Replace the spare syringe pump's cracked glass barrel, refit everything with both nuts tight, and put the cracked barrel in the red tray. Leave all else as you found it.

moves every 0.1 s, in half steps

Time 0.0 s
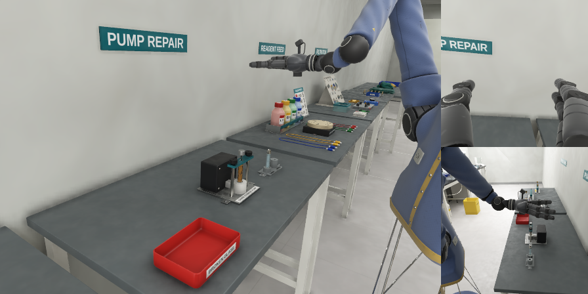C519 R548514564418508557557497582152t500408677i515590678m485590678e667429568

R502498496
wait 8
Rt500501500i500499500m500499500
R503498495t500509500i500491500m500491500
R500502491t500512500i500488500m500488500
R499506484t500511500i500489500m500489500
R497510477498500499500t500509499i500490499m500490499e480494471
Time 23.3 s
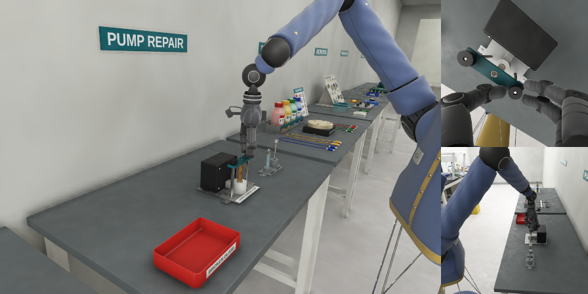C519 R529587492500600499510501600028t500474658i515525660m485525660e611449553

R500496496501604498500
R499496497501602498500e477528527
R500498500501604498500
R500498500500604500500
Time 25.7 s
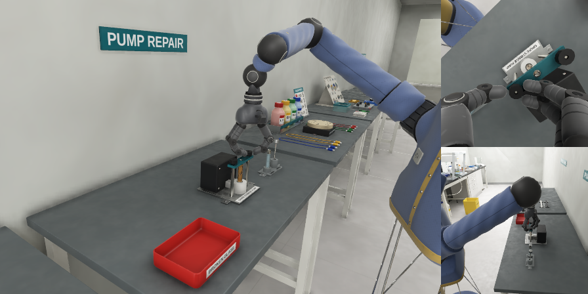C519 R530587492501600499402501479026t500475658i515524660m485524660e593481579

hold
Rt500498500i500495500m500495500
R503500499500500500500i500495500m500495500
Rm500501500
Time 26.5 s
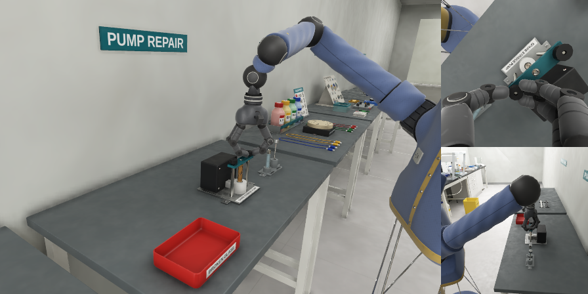C519 R530588492500600499402500483013t500481657i515516659m485517659e594480579

R501496498500470500500t500517491i500485493m500485493e504492495
R501496498500432500500t500513494i500487495m500488495
R501496498502408501500t500513493i500487494
R500496500501402503500t500515491i500485493m500486493e511480490
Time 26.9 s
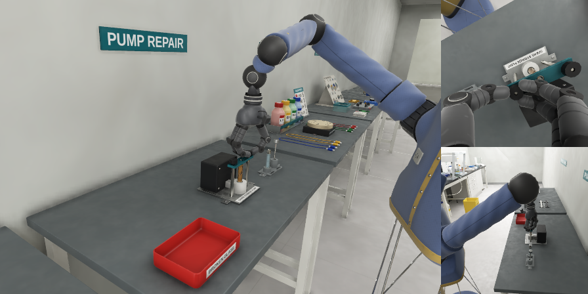C519 R530588493501600499417500445013t500481657i515516659m485516659e595477578

R500496500499402502500t500518489i500484491m500485492
R500496500500400500500i500483491m500484492e510478487
R498496499500398500500
R499496497502400501500e510476483
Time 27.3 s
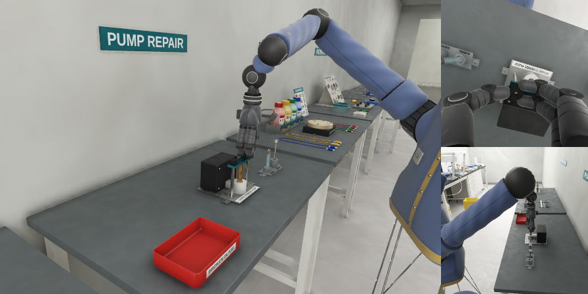C519 R530588493501600499475499403012t500481657i515516659m485515659e598472575

R499496497501400503500e513474482
R499496497499402502500
R499496497500402500500e510478483
R497496497502402501500
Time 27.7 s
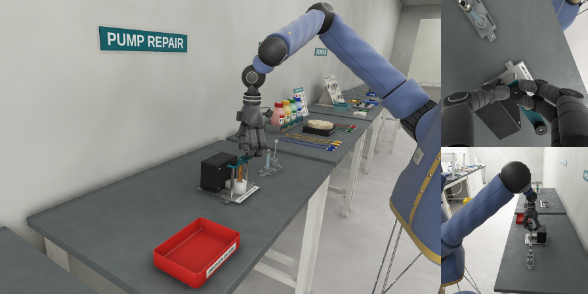C519 R529588493501600499545499411012t500481657i515516659m485515659e600467571

R498496495501398503500e511474476
R498496495499396502500
R500496496500396500500e514474475
R500496496500396500500
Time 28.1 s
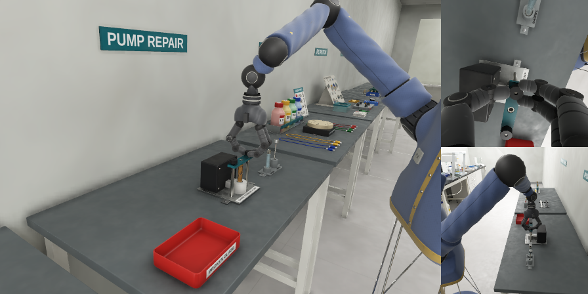C519 R529588492500600499590499457012t500481657i515516659m485515659e603461566

R500496496501398503500e515474472
R500496496499398502500
R500496496500396500500e514474469
R501496494500394500500
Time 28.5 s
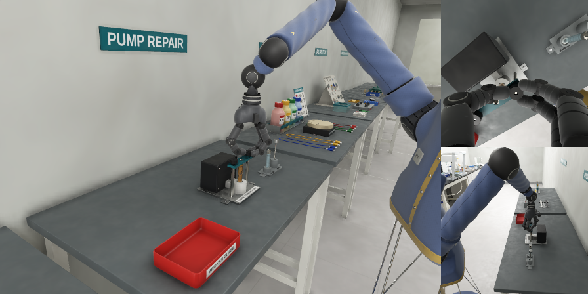C519 R529588492501600499592499540012t500482657i515516659m485515659e607455560

R501496494501396503500
R502496496499396502500e516474470
R502496496499396502500
R502496496500396500500
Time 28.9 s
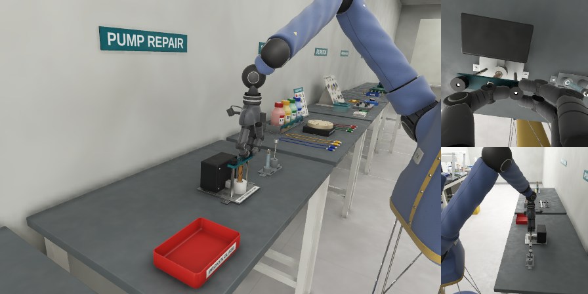C519 R529588491500600500539500592012t500482657i515516659m485516659e610449553

R502496496500398500500e517476464
R502496496499396502500
R503496497499396502500t500516491i500485493m500486493
R503496499500394500500t500507496i500493497m500494497e516480461
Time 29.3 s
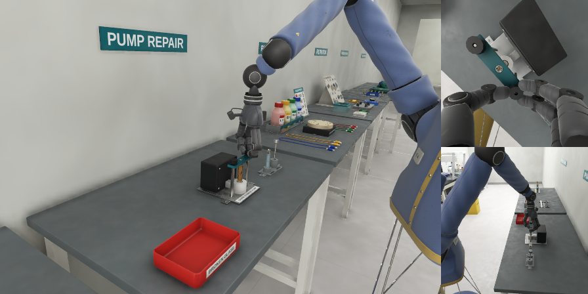C519 R530587491500600499465500594012t500481657i515516659m485515659e615444545

R503496499500396500500t500499500i500500501m500500501
R503496499500422500500t500498500i500502500m500502500
R502496496500464500500t500498500i500503500m500503500e498502499
R502496496t500497499i500504499m500504499e490510517
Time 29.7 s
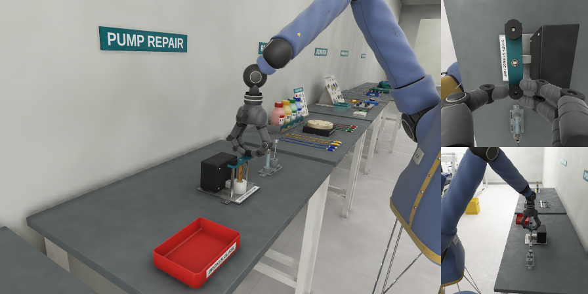C519 R530587492500600500422500563016t500479658i515518660m485517660e617441540

R501494498t500495500i500506499m500507499e487512523
R502494496500526500500m500507500e479524541
R501496494500568500500t500498501i500503500m500504500
R499498497500596500500i500501501
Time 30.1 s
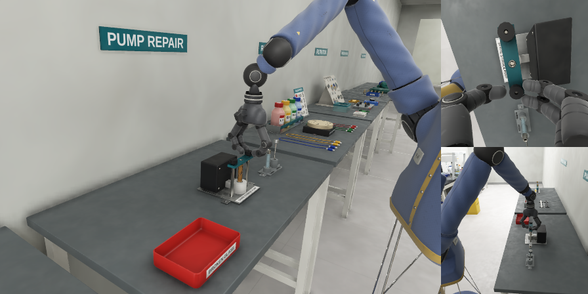C519 R530587491500600499437501578028t500474658i515524659m485525660e614445548

R499498497501604498500
R500498496501604498500e474530532
R500498496500604500500
R499498497500604500500
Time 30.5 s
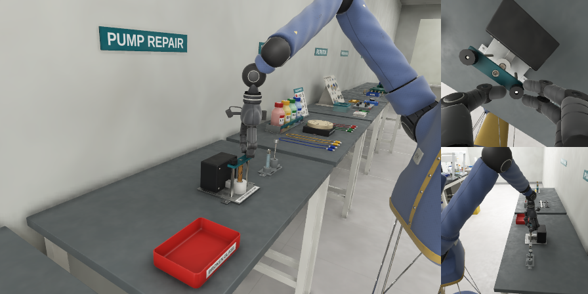C519 R529587491501600499498501600028t500474659i515524660m485525660e610450555

R498498499500604500500e478530529
R498498499501606498500
R501498498501604498500
R500498500500604500500e479530526
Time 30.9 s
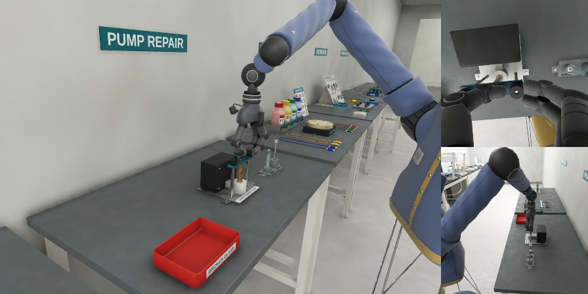C519 R529587492501600499574500567028t500474659i515524660m485525660e606457562

R500498500502604501500
R502498501501604498500
R503498499501604498500e479532526
R502498501500604500500
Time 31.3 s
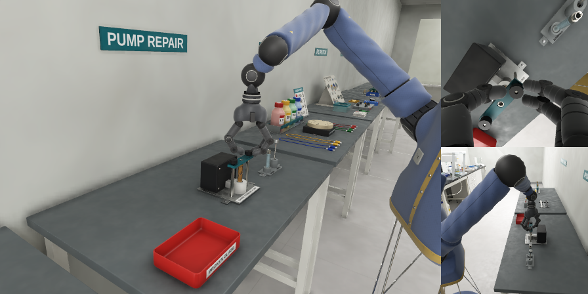C519 R529587492501600499600499497028t500474659i515524660m485525660e602463568

R503496499500602500500e484528521
R503500499501602498500
R503498499501600498500e484528517
R503498499500600500500
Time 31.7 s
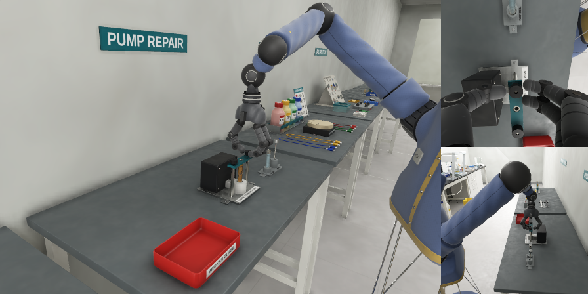C519 R529587493500600499571499430028t500474659i515524660m485525660e599468572

R504496500500598500500e485526517
R504498500501600498500
R503500497501600498500e485526513
R503498497500600500500
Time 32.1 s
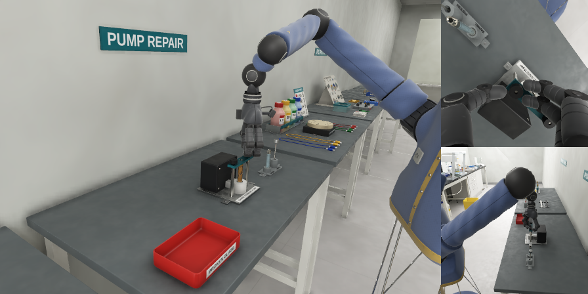C519 R529587493500600499507499400028t500474659i515524660m485525660e597473576

R505498498500598500500
R505498498501600498500e486526511
R504498495501598498500
R503498493501600498500e486522507
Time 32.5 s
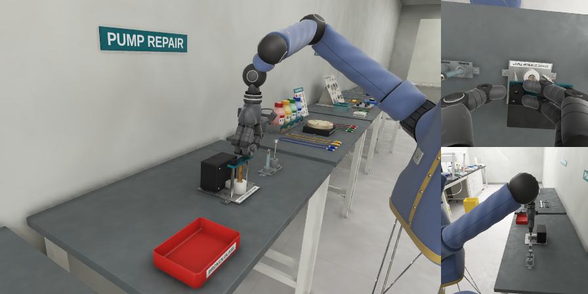C519 R530587493500600499439500421028t500474659i515524660m485525660e595478578

R503498495500600500500e487524509
R504498495500600500500
R503502497500580500500t500506500i500495500m500495500e490520507
R502502496500544500500e499500497
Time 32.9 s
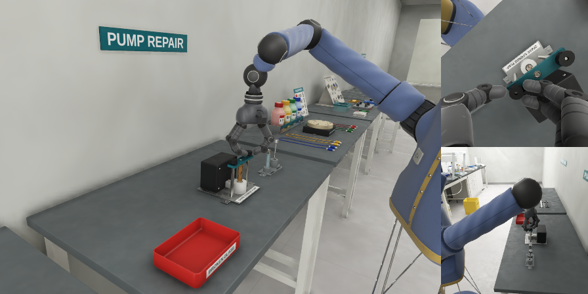C519 R530587492500600499403500477026t500475659i515523660m485524660e593483580

R502500496i500495500
Rt500503500i500495500m500495500
R501498498t500497500i500495500m500499500
Ri500498500m500501500
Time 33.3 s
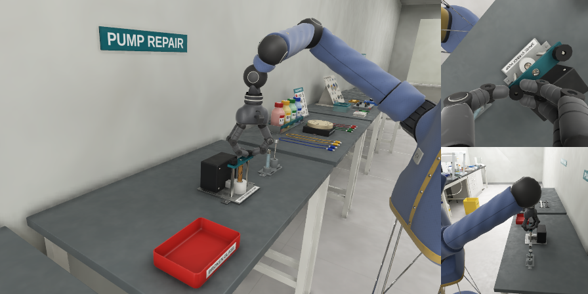C519 R530587492500600499402500483017t500479659i515518661m485519660e593481580

Rt500505496i500495497m500495497
Rt500514493i500490494m500489495
Rt500515492i500489493m500488494
R503496499500482500500e502494496
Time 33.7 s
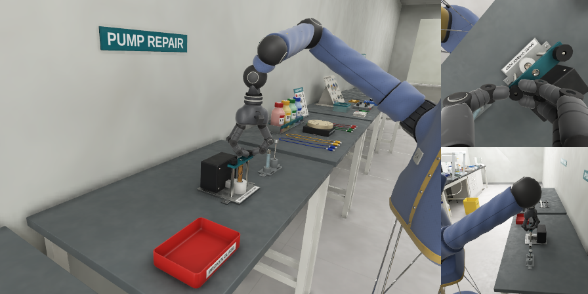C519 R530588492500600499402500482013t500481657i515516659m485518659e593482580

R500496500500444500500t500513493i500489495m500488495
R500496500502414501500t500514493i500488495e509482491
R500496500500400500500t500516491i500486494m500486494
R500496500500398500500t500519489i500484492m500484492e511478490
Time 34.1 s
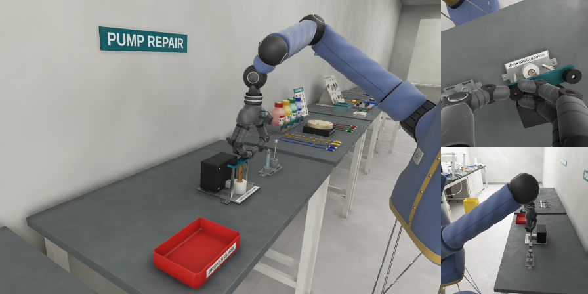C519 R530587492500600500424500435012t500481657i515515659m485517659e595478578

R497496501500400500500
R498496499499400502500e510476487
R496496498499402502500
R496496498499400502500
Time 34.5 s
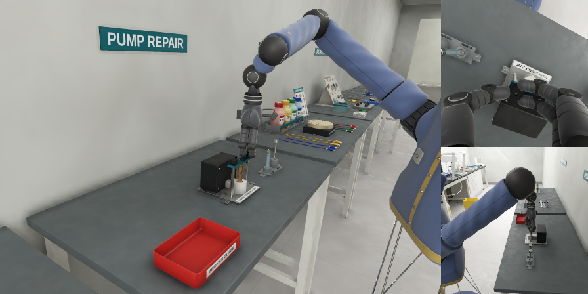C519 R530587493500600499487499401012t500482657i515514659m485517659e597473576

R496496498500400500500e511478481
R497496497502400501500
R495496496502400501500
R495496496500398500500e510476478
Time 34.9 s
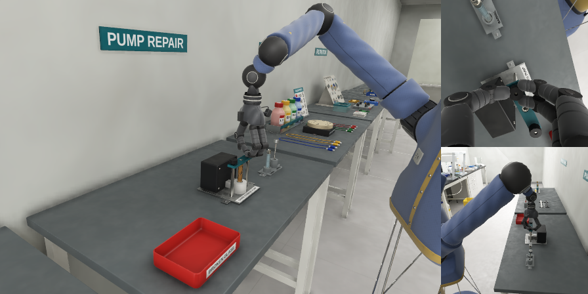C519 R529587493500600500556499417012t500482657i515515659m485517659e600468572

R496496494499396502500
R498496495499396502500e514472475
R499496493500396500500
R499496493502396501500
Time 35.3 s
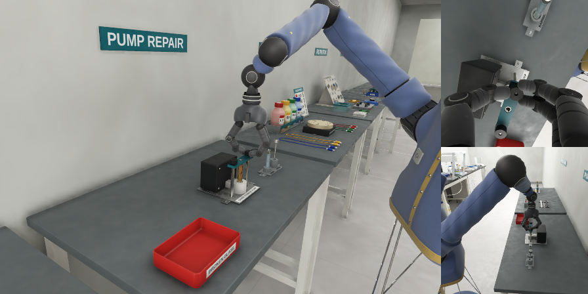C519 R529587493501600499598499478012t500482657i515515659m485517659e603462567

R499496493501396503500e513474473
R502496492499396502500
R502496492500396500500e516472470
R503496493500396500500e517472468
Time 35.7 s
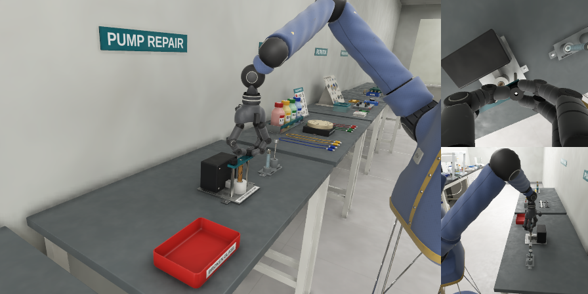C519 R529587492501600499586500551012t500482657i515515659m485517659e606456561

R503496493499394502500e518472466
R505496494499396502500
R504496495499396502500
R504496495500396500500
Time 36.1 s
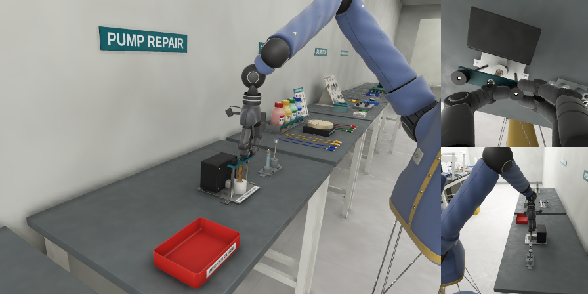C519 R529587491501600499526501596012t500482657i515515659m485517659e610450554

R506496496500396500500e517474464
R505496498501396503500
R505496498499396502500t500510495i500492496m500491496
R504496500499396502500t500499500i500499500m500499500
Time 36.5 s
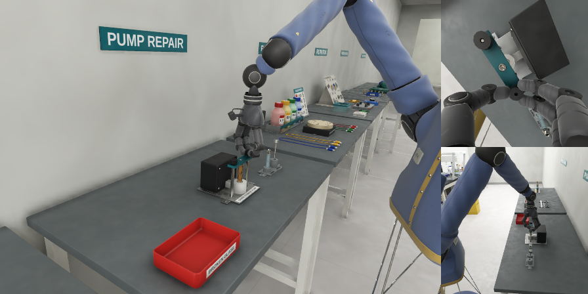C519 R530587491500600500452501588012t500482658i515515659m485517659e614444546

R504496500500414500500t500498500i500501500m500501500
R503496499500452500500t500498500i500502500m500502500
R503498499500484500500t500497499i500503499m500503499e496506505
R503494499t500495500i500507499m500506499
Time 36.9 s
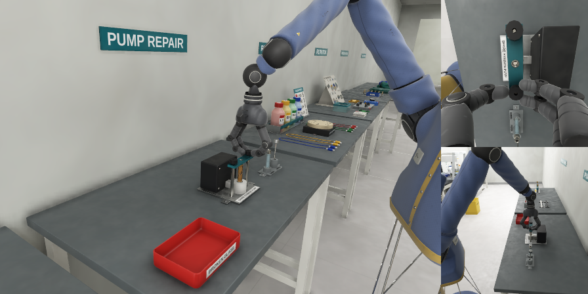C519 R530587491500600499422501562018t500479658i515518660m485520660e616442543

R503494499500516500500t500494500i500508500m500506500
R500494496500556500500t500497501i500507500m500504501
R500498496500590500500i500503501m500501501
R499498497500602500500i500500501
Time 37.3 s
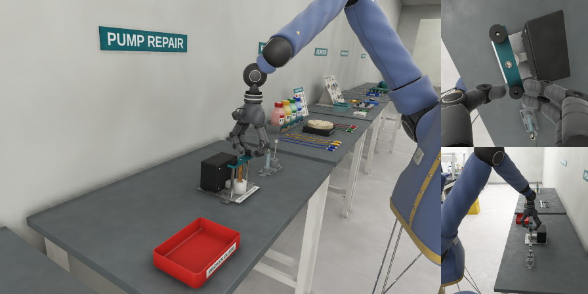C519 R530586491500600499448501586029t500474659i515525660m485525660e614445548

R499498497500602500500i500499500m500499500e476528533
R497496497501604498500
R498498495501604498500
R499498497500604500500e477530531
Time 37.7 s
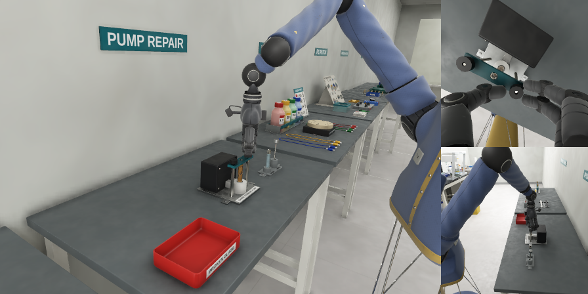C519 R529586491501600499521501598028t500474659i515524660m485524660e610451556

R500498500500604500500
R500496500500604500500
R500498500501604498500e477530527
R500500500501602498500
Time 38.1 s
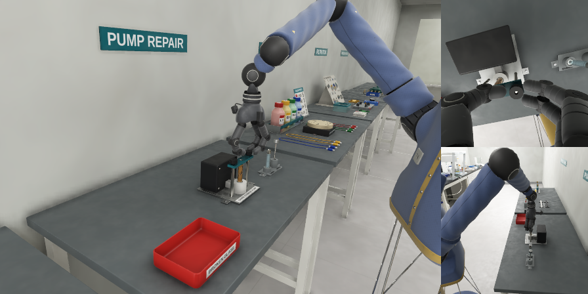C519 R529586492500600499583500556028t500474659i515524660m485524660e606457562

R501498498501604498500
R502498501500604500500e480532524
R502498501502604501500
R503498499501602498500e483528518
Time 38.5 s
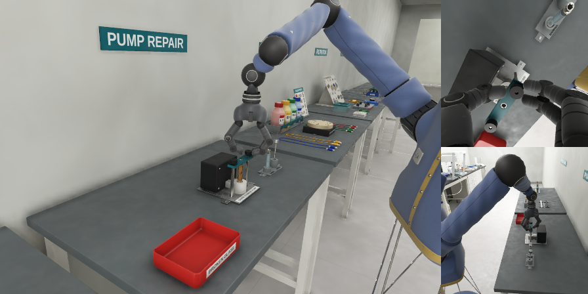C519 R529586492500600499600500493028t500474659i515524660m485524660e603462568

R503498499501602498500
R502498501501600498500
R503498499500600500500e484528521
R504498500500598500500
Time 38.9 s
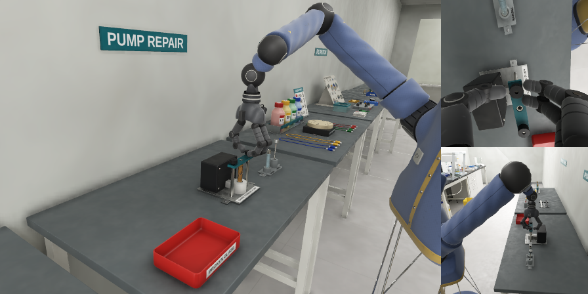C519 R529587493500600499562499422028t500474659i515524660m485524660e600468572

R505496498500600500500e486526516
R505498498501600498500
R503500497501600498500e485528513
R503498497500600500500
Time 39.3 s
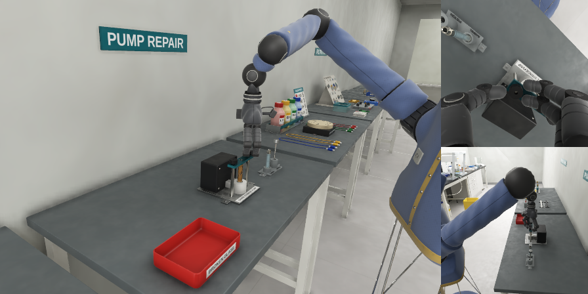C519 R529587493500600499495499400028t500474659i515524660m485524660e597473576

R503498497500600500500e487526514
R506498496501600498500
R504496495501598498500e485524509
R503498495500598500500
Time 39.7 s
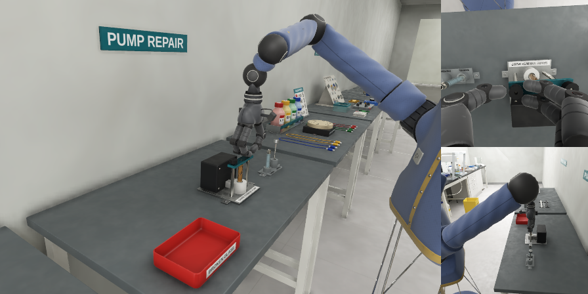C519 R530586493500600499430500429028t500474659i515524660m485524660e595478578

R503500495500600500500e487524509
R504502495500592500500t500505500i500495500m500495500
R503500497500554500500e496506500
R502500496500520500500i500495500m500495500e503492495
